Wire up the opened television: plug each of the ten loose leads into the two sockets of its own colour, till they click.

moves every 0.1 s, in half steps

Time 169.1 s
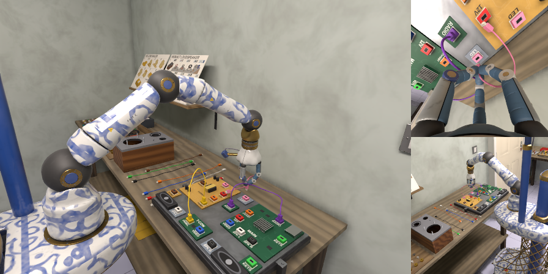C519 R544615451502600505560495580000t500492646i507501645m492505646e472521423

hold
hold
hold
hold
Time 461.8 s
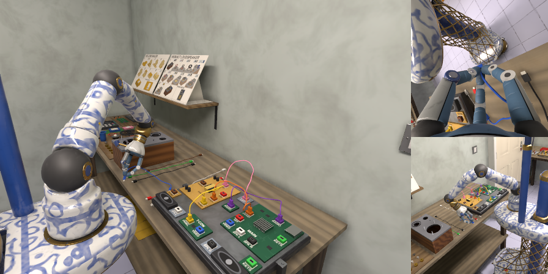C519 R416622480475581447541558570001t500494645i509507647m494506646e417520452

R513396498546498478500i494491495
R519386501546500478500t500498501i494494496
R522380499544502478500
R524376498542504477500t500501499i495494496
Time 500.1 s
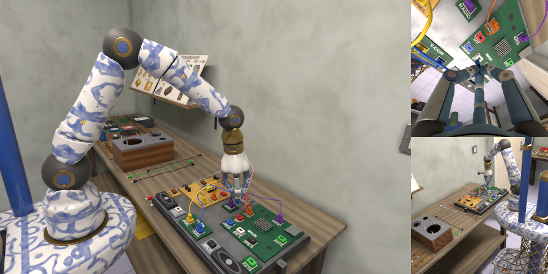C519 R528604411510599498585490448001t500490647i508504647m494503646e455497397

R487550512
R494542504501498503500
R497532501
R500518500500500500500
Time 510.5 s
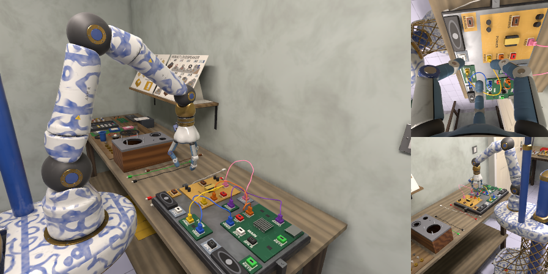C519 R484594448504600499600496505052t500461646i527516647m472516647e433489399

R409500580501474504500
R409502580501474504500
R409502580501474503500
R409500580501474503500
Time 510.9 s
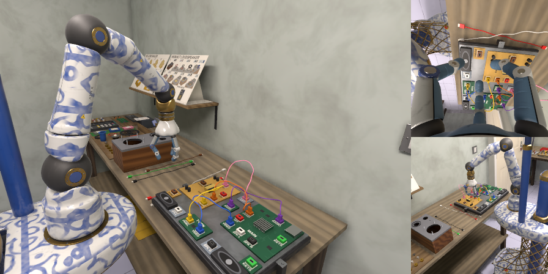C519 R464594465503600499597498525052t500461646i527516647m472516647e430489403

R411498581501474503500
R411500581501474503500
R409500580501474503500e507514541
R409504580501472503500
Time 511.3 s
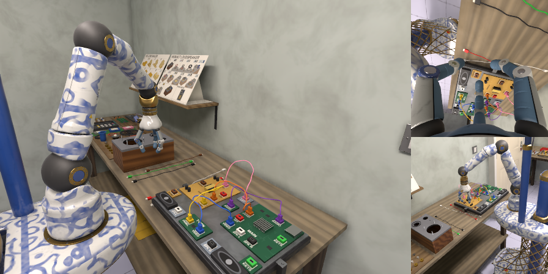C519 R444594483502600499590499544052t500461646i527516647m472516647e430492412

R412512579503474503500
R415532576503476503500
R424554568501478503500
R445580552501484503500
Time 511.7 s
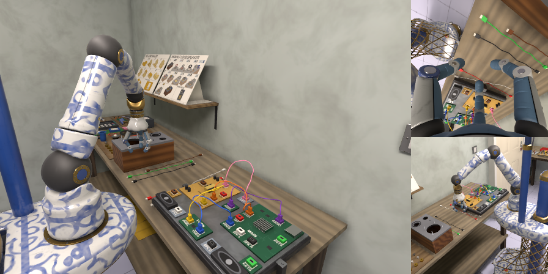C519 R426603498500600499580500559052t500461646i527516647m472516647e431499426

R464598534502490501500
R483600517502494501500
R495594507
R502582501
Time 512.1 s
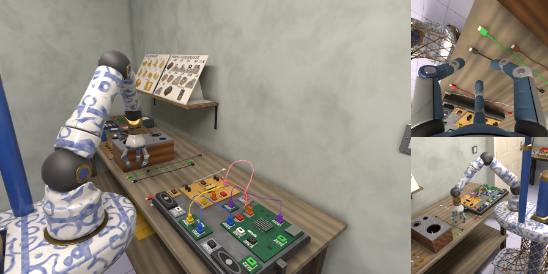C519 R422624502500600499578501563052t500461646i527516647m472516647e431508439

R503568499
R501550498
R501536498
R500518500
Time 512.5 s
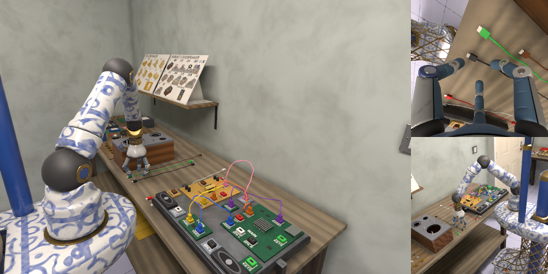C519 R422635502500600499578500562052t500461646i527516647m472516647e431514445

R500506500
hold
hold
Ri499500500m501500500
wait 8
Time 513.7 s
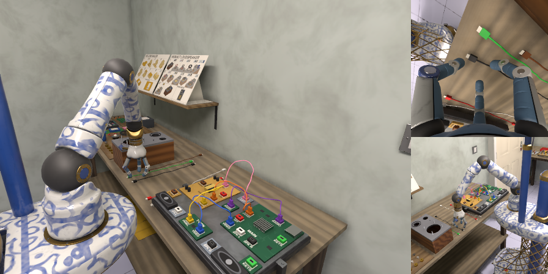C519 R422635502500600500578500562051t500461646i527516647m473516647e431514445

R501510503500498500500i495497501m505497501
R501520504499498502500
R501524504499498502500i495497501m505497501
R501526504499498502500i495497501m505497501
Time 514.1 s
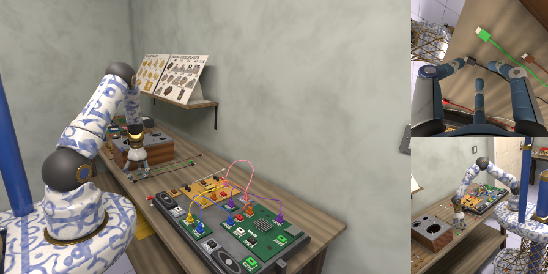C519 R422639502499600499577501564044t500461646i522513648m478513648e432517447

R501524503i495497501m505497501
R502520501i494497500m506497500
R500512500i493496499m507496499
R500508500i492495498m508495498
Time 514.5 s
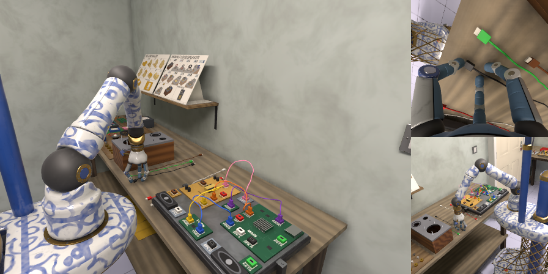C519 R422643503499600499577502564035t500460646i516510648m484510648e433519449

Ri492495498m507496498
Ri492495498m506496499
Ri494496498m505497500
Rt500501501i496498499m505497500
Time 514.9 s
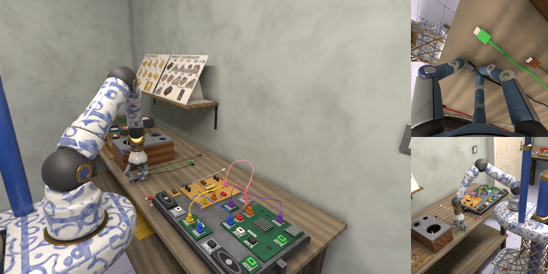C519 R422643503499600499577502564022t500460646i507504646m491505647e433520450

Rm506496499
R498502499499500504500t500500501m507495498
R500498500489500513500t500500499m508495496
R501494498481498523500m507496495
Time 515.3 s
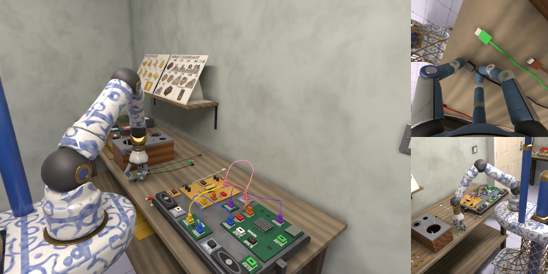C519 R422643503493600493576510564019t500461647i508503646m495501646e435521450

R501488498477498528500m502500497
R499484497476498530500m500502499
R499484497476498530500m499503500
R498486495476500530500
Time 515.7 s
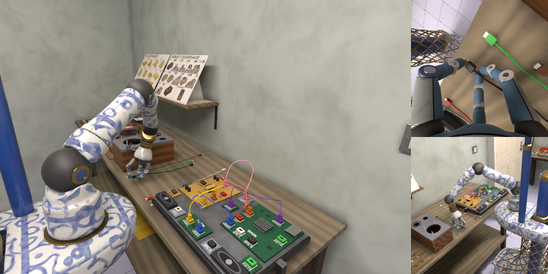C519 R421639502472593476570537560020t500461646i508504647m494502645e446530452

R498490493476500530500m500501500
R496492494475498529500
R496494494475498527500m501501500
R496496494477498528500
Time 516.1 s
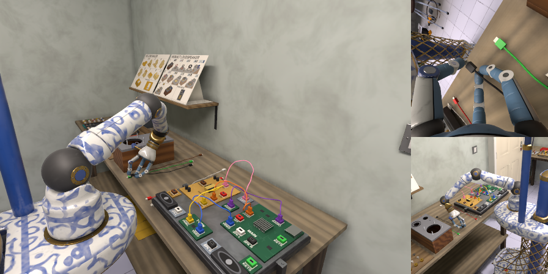C519 R420637500456581461561559553020t500461646i507504647m494502645e451543455

R496498494477498528500
R498500495475500527500
R497500497476500525500
R497500497478498524500
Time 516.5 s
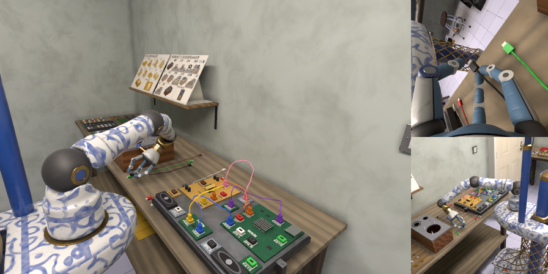C519 R419636499441562448547578541020t500461646i507504647m494503645e452559459

R497502497482498521500
R499502497486498516500
R499502497490500509500
hold
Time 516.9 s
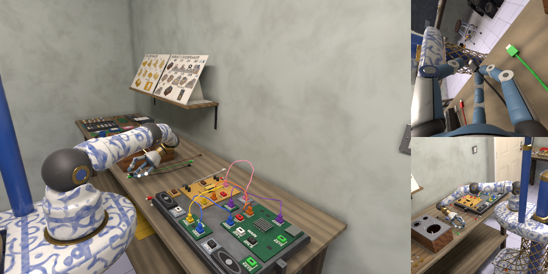C519 R418636498435548442536588532020t500461646i507504647m494503646e450572461

hold
hold
Rt500507503
Rt500505503
Rt500506503
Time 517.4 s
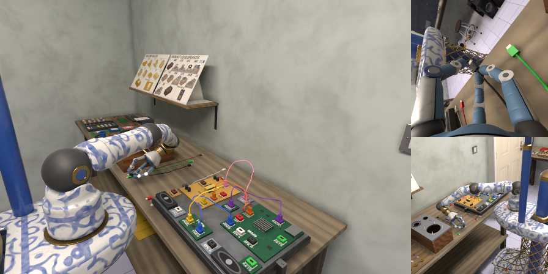C519 R418636498435548442536588532017t500465649i507504647m494503646e450572461

Rt500507502
Rt500509501
Rt500510500
Rt500512499
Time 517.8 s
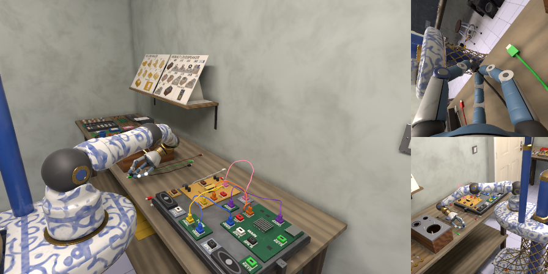C519 R418636498435548442536588532012t500473650i507504647m494503646e450572461

Rt500513498
Rt500513497
Rt500514496
Rt500516494i497497498
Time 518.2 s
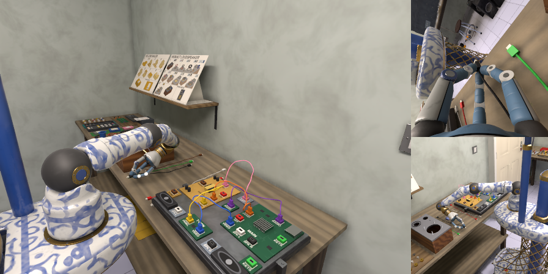C519 R418636498435548442536588532004t500487648i508506647m494504646e450572461

Rt500516493i495494496
Rt500516491i492490494
Rt500512492i492488493
Rt500509494i493486493
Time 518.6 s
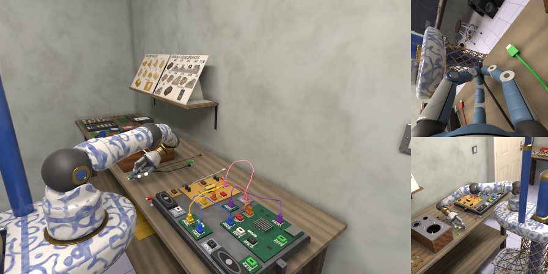C519 R418636498435548442536588532000t500495646i508507647m493506646e450572461

Rt500505496i493485493
Rt500503497
hold
hold
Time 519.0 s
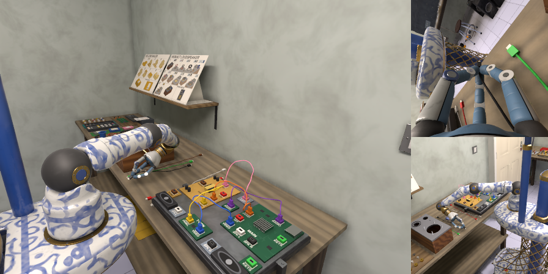C519 R418636498435548442536588532001t500492646i508504647m493504646e450572461

hold
hold
hold
hold
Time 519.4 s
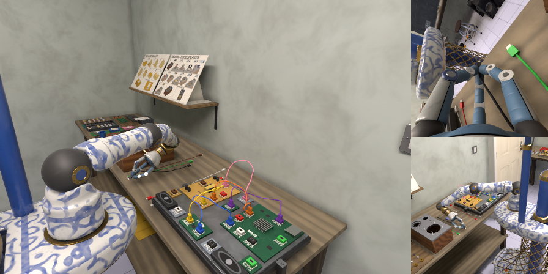C519 R418636498435548442536588532001t500491646i508503647m493504646e450572461

hold
hold
hold
hold
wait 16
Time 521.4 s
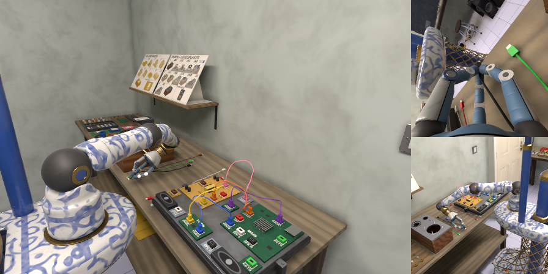C519 R418636498435548442536588532001t500491646i508503647m493504646e450572461

hold
hold
hold
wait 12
R500478500514500484500
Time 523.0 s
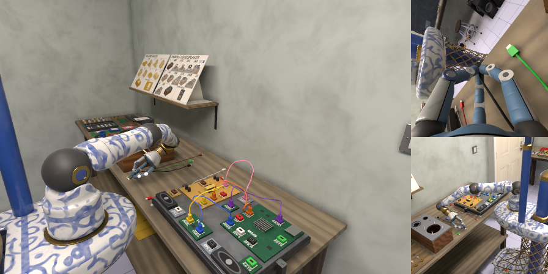C519 R418636498435548442536588532001t500491646i508503647m493504646e450572461

R498456499529500468500e529356472
R497440497535500462500
R498430499535500462500
R503418499533500461500
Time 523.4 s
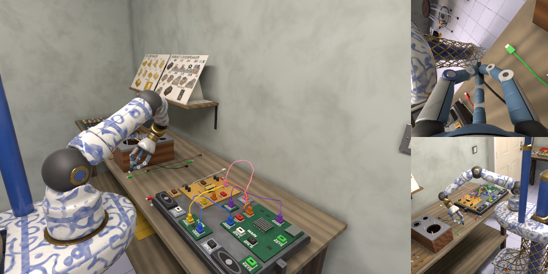C519 R419623499454579459559562553001t500491646i508503647m493504646e452539453

R505408498533500461500
R509396499533500463500
R510386502533500463500
R514380503533500461500
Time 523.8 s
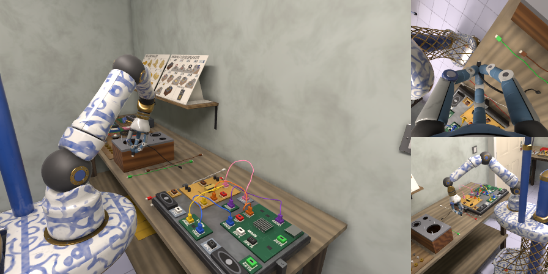C519 R422601499480596482572527564001t500491646i508503647m493504646e442511438

R515376501531500462500
R516376502524500470500
R518378504518502479500
R519378507509502488500
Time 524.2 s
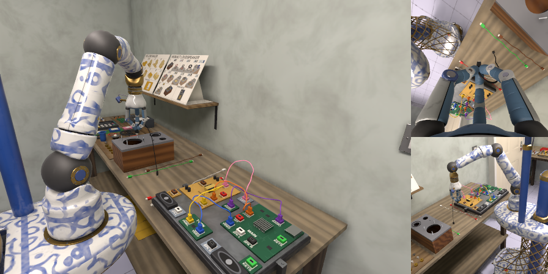C519 R426573501499600500575500566001t500491646i508503647m493504646e431496421

R519378505501502496500
R521380506
R523380500498504499500
R528384487498506499500
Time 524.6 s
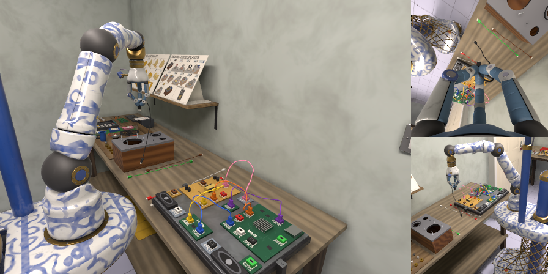C519 R431546501501600501577499564001t500491646i508503647m493504646e430495420

R537392473499506502500
R551408448499506502500
R559430426
R563456408498504499500
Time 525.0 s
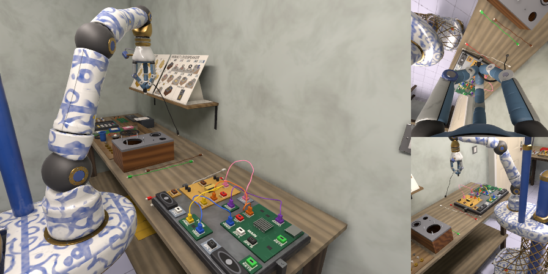C519 R442528489500600502579499561001t500491646i508503647m493504646e430492414

R564478400498506499500
R564492395496506501500
R564498394496506501500
R564502394498506499500
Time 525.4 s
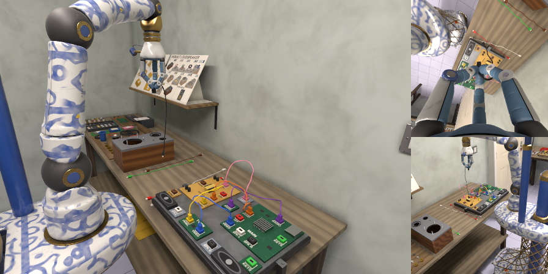C519 R456526466500600501582500557001t500491646i508503647m493504646e424487397

R564502394498504499500
R564500394497504501500
R564500394497506501500
R565502392498506499500
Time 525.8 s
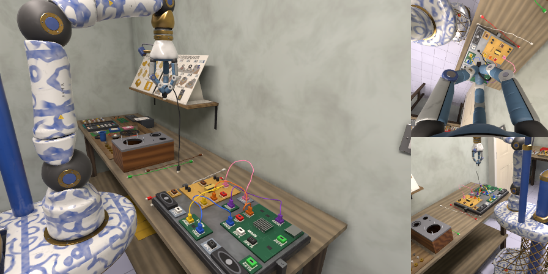C519 R470526443500600501584500554001t500491646i508503647m493504646e416486387

R564502394498506499500
R566500394498506499500
R567502392
R567502392496504501500
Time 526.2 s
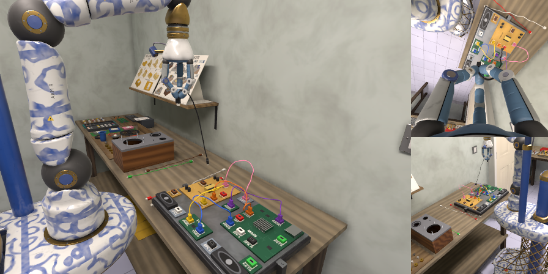C519 R483526422500600502586499551001t500491646i508503647m493504646e414486384

R566502394496506501500
R571502398498506499500
R577500400498506499500
R585502405498506499500
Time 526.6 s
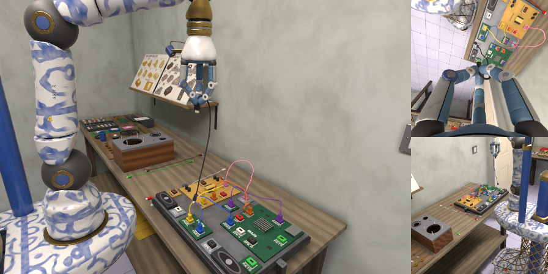C519 R500526397500600501588500547001t500491646i508503647m493504646e421486385

R593504415498506499500
R601504426498506499500
R608508437498506499500e616532497
R610530449498504499500e612540490
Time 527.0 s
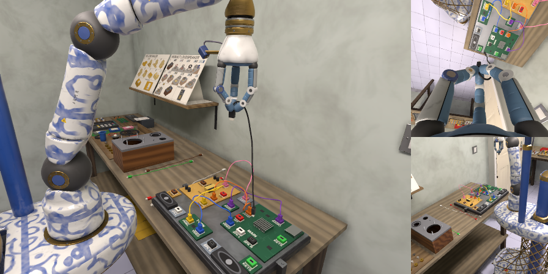C519 R522527382500600501590500543001t500491646i508503647m493504646e443490386

R604554459498504499500
R591580473498506499500
R576600483501506498500
R568608489501504498500
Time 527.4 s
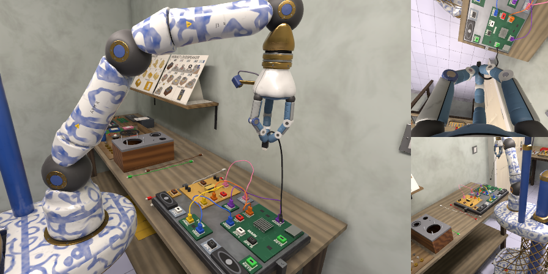C519 R540545377499600501592500539001t500491646i508503647m493504646e460499384

R565610490
R562612493499504497500
R546612497
R489594513500502500500
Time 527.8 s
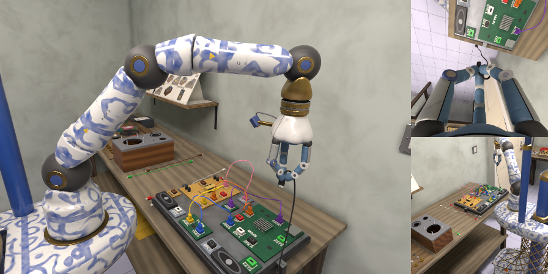C519 R551568376500600500593500537001t500491646i508503647m493504646e470506384

R430574528
R398556535
R393550536
R396556535
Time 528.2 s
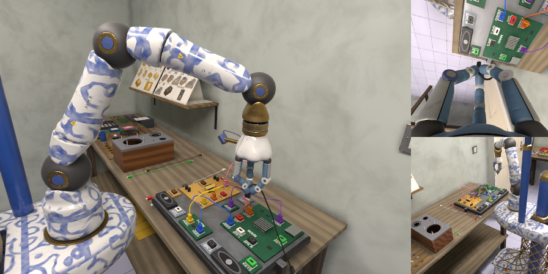C519 R529581383501600500593499537001t500491646i508503647m493504646e453495387

R401562532
R416570525
R437578520
R459580513
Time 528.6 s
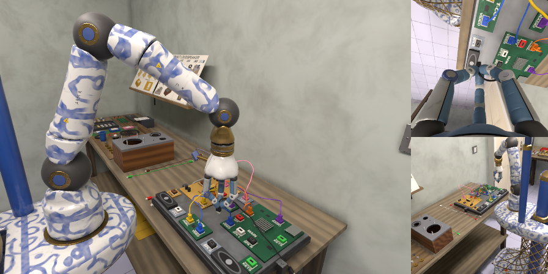C519 R513597388500600500593500537001t500491646i508503647m493504646e443491387

R476576508
R486568503
R493558502
R497544501
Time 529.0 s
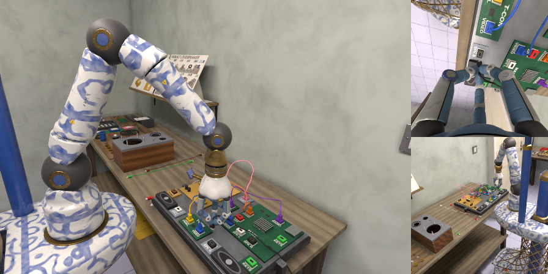C519 R510611389499600500593500537001t500491646i508503647m493504646e449493389

R499532502
R499518502
R500506500
hold
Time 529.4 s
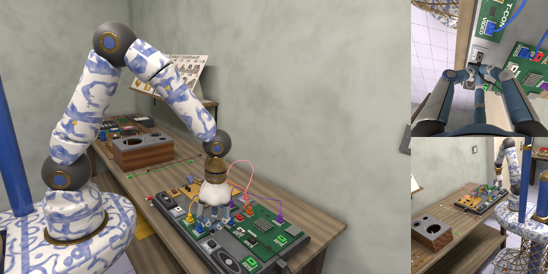C519 R510615389500600500593500537001t500491646i508503647m493504646e452494389

hold
hold
hold
hold
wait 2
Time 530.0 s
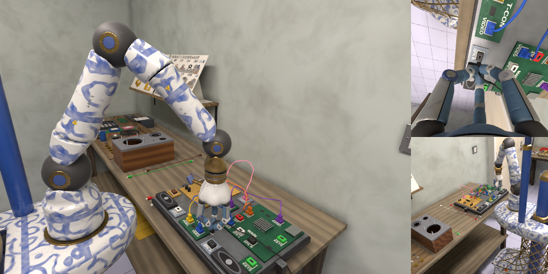C519 R510615389500600500593500537001t500491646i508503647m493504646e452494389

hold
hold
hold
hold
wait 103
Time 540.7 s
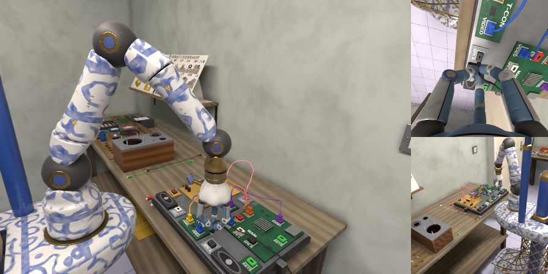C519 R510615389500600500593500537001t500491646i508503647m493504646e452494389

R494506506493500491500t500501501i496500498
R488514510485502482500t500502501i494500497
R482518515478502473500t500503502i491500496
R481520517474502467500i489498494
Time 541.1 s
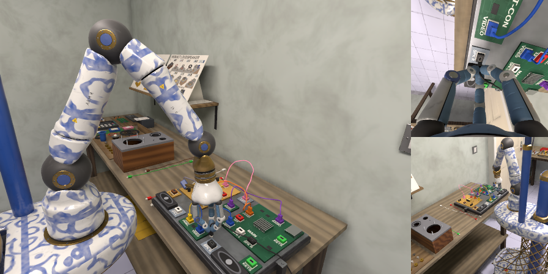C519 R507618390515598487592490537001t500492648i508506647m493505646e448493394

R486520516479500471500t500503500i489497494
R493518512486500480500t500502498i494496496
R501514503493500489500t500500496i492493494
R503510497t500499495i491490493
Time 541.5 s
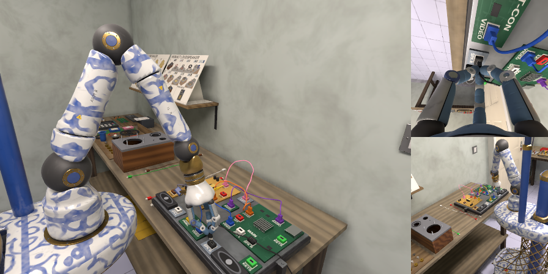C519 R507621392528594479591482538001t500491647i507505646m493504646e445494405

Rt500500494i489489491
R503502499t500503495i488489491
Rt500507497i487491491
hold
